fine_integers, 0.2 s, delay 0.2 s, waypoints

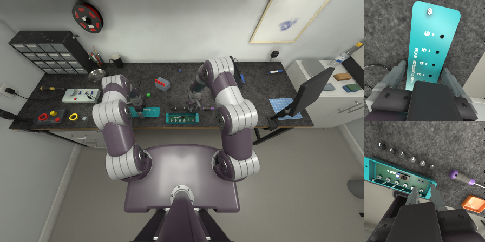R 470 -78 103, 1 1 -100, 53 -85 -1, 32. L 495 308 17, 0 -1 -100, -100 0 0, 94. Base. Head 0 64. Camera 6 2 855, 43 0 -90, 0 -100 0
47028,-7810,10301,-30065,-8698,-188,3243,49487,30818,1658,22219,-22156,89,9400,0,0,0,0,11188

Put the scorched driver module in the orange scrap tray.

45028,-2810,10301,-26079,-17542,-173,2843,49487,30818,3658,22411,-22005,119,9400,-27,40,0,63,11186
